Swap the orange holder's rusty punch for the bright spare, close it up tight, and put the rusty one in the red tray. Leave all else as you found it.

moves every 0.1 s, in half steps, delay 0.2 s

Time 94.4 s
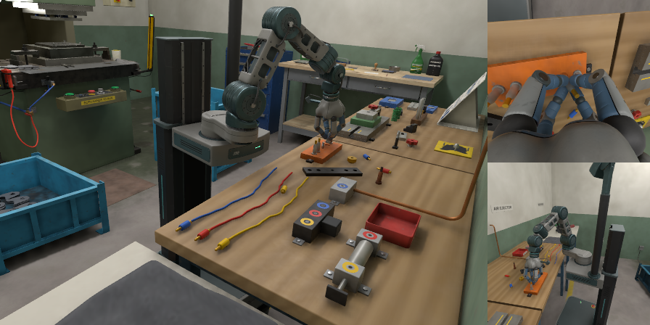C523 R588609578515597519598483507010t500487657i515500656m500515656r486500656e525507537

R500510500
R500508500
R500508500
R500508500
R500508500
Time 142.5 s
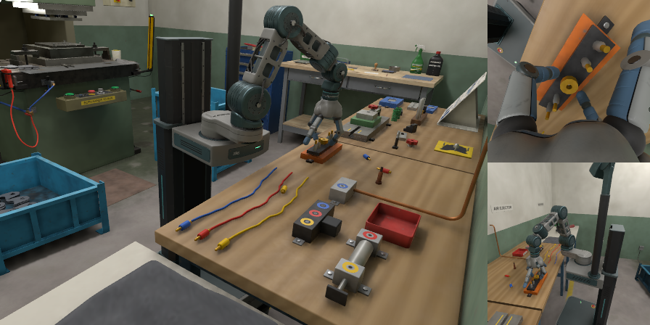C523 R581610568500600500583500444051t500465658i623500639m500535658r377500639e527506539

R500498500500386500500t500506498i499500502m500490497r502500502
R500498500500392500500t500501500i501500500m500499500r500500499
R500500500500430500500r500500499
Rr499500499
hold
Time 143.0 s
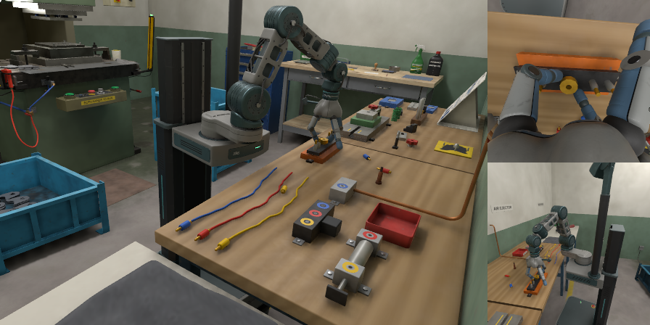C523 R581610568500600501592500539036t500472657i624500638m500527657r377500639e527506539

hold
Rt500505500m500495500
R500500500500504500500
R500500500500506500500t500505500m500495500
R500500500500512500500t500503499i499500501m500495498
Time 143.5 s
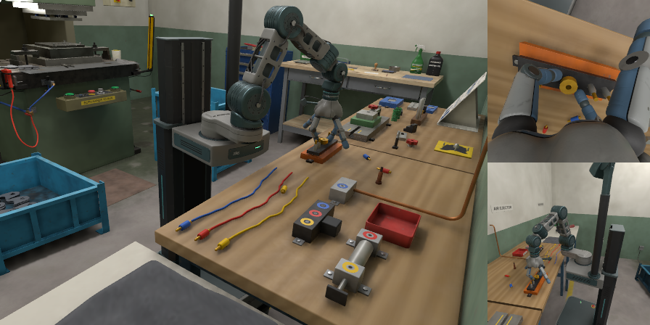C523 R581610568500600501590500543036t500473657i625500638m500527657r376500638e527506539

R500500500500550500500t500510496i497500503m500484493r505500504e497506497
R500500500500590500500t500517491i493500506m500474486r507500506
R500498500500610500500i493500506
R500498500500616500500t500515493i493500506r507500505
R500498500500616500500i493500505m500477488r507500505
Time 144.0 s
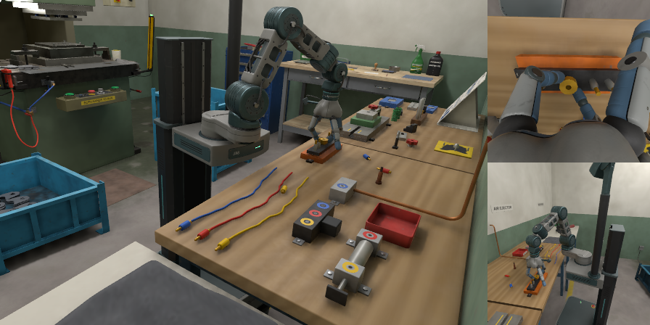C523 R581610568500600500600500499027t500478656i620500641m500523657r381500642e527507539

R500498498500616500500i493500505m500476488r507500505
R500498498500616500500i493500505r507500505
R498498499500616500500t500514494i493500505m500477488r507500505
R498498500500616500500i493500505r507500504
R498498500500606500500t500510495i496500502m500483492
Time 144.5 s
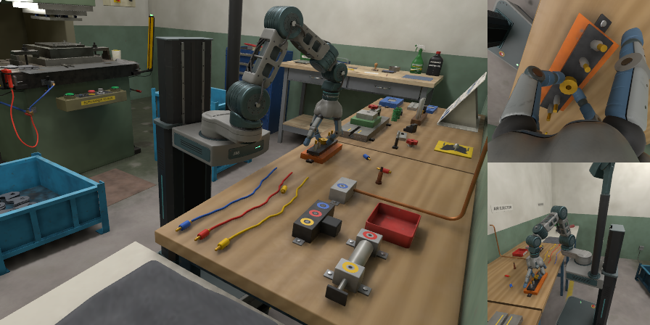C523 R581610568500600500549500413027t500477656i610500649m500523657r390500649e527506539

R498498500500566500500t500503499i501500499m500494498r499500499
Rt500499500i505500497m500501500r495500497
R498498500500500500500t500497500m500503500
R498500500500488500500t500495500m500505500
R498500500500450500500t500489500i507500495m500511500r492500495
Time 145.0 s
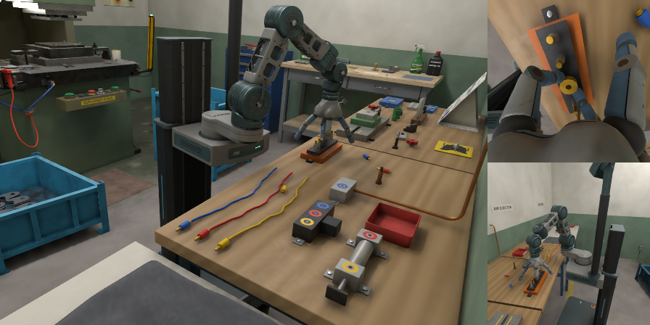C523 R581610568500600500490500400030t500476657i609500650m500525657r392500650e527506540

R500500500500410500500i510500492r489500492
R500500498500388500500m500506500r489500491
R500500498500384500500i508500493r492500493
R500500500500384500500i505500495r495500496
R500500500500384500500t500504500i504500496m500495500r496500497e499510496
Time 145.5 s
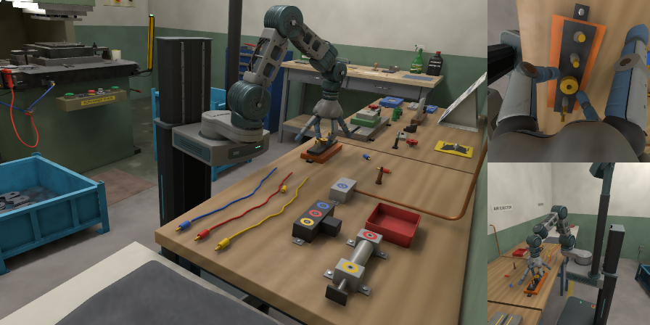C523 R581610568501600500553500415052t500465657i619500643m500535657r381500642e527506539

R500500500500386500500
R500500498500386500500m500495500
R500500502500384500500t500500501m500499499
R500500502498392500500t500506498i499500501m500490496r502500502
R498498500500434500500t500504500i500500499m500495500r501500500
